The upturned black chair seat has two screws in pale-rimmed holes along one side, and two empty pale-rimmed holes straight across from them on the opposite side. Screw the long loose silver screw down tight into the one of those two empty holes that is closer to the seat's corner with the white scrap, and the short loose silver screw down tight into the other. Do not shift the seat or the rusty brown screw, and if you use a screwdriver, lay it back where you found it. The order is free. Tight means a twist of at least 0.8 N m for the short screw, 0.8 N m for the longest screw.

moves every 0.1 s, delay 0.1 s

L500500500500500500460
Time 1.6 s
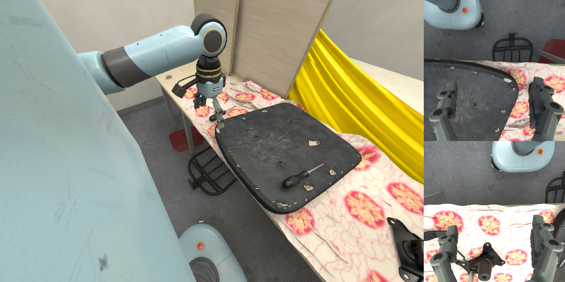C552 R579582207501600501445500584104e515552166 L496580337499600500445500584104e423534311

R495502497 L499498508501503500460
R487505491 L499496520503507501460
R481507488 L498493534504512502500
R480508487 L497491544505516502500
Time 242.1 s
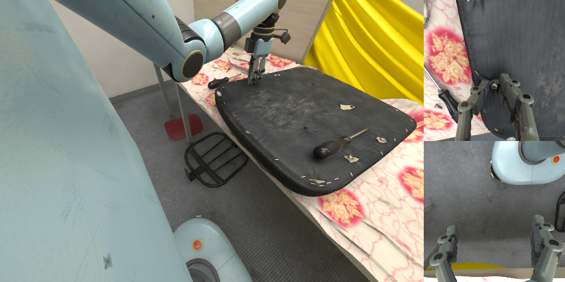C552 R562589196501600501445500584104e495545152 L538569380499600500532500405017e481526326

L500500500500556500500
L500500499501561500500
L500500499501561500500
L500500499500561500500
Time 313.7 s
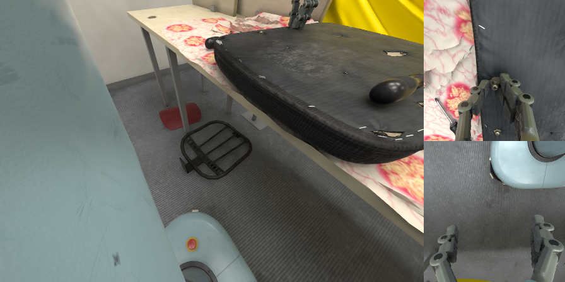C552 R560587195501600501445500584104e493541151 L567529392500600500543500410017e514489336

L500500500500556500500
L500499500501560500500
L499499500501560500500
L499500500500560500500
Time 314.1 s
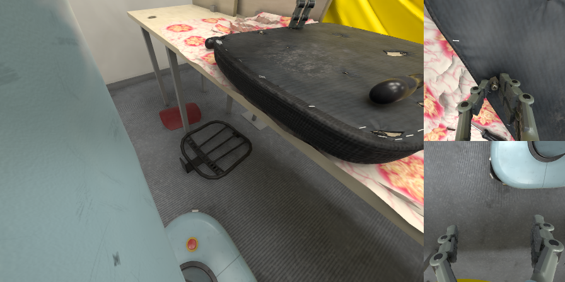C552 R560587195501600501446500584104e493541151 L567529392500600500476500403015e513489336

L500500499500561500500
L500500500500561501500
L499500500500561501500
L499499500500560500500
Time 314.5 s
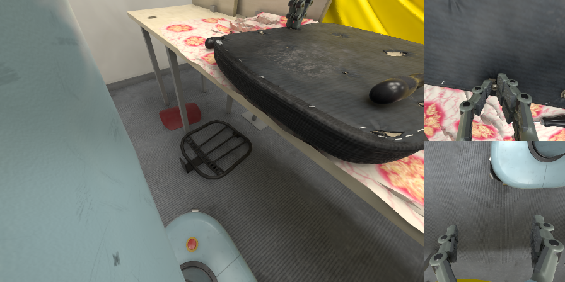C552 R560587195501600501445500584104e493541151 L567529392500600500405500468009e514489336

L499499500500560500500
L499499500501561501500
L499499500501561501500
L500499500500560500500
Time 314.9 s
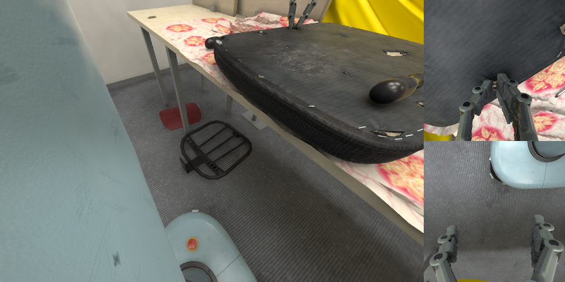C552 R560587195501600501445500584104e493541151 L567529392500600500415500553009e514489336

L500499501500560500500
L500499501501561500500
L499499501501561500500
L500499501501561500500
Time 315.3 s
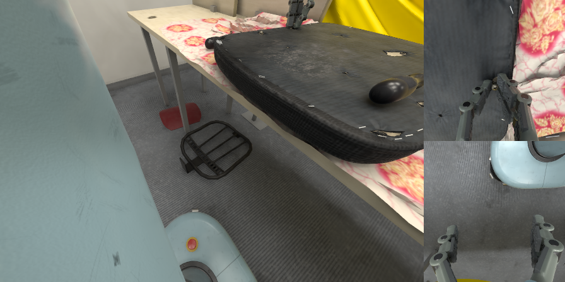C552 R560587195501600501445500584104e493541151 L567529392500600500477500597009e514489336

L500499501501560500500
L500499501501560500500
L500499501501561501500
L500499501501561500500
